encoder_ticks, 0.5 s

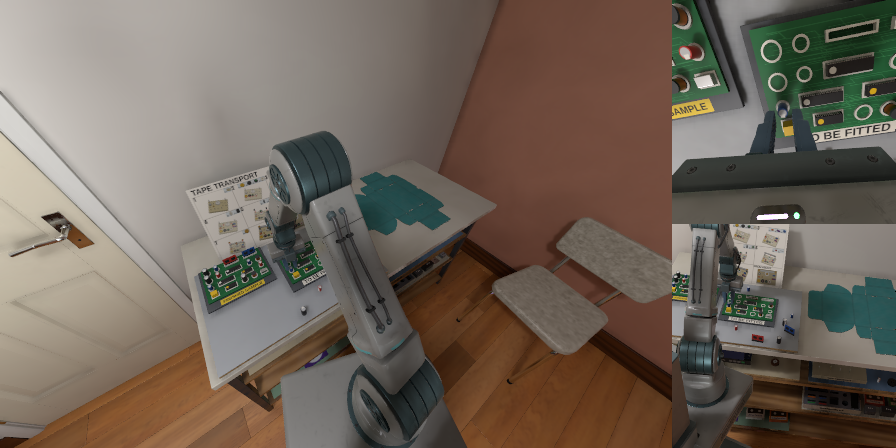R joints -22 33 -3 112 3 34 5, 505 155 68, 0 0 -100, 21 -98 0, 19. Torso joints 510. Base. Camera 3 128 726, 70 -20 -69, -27 -96 0
1801,2425,2012,3325,2084,2439,2099,19,510,0,0,2048

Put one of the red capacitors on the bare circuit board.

1895,2303,2032,3534,2070,2356,1959,24,510,0,0,2048
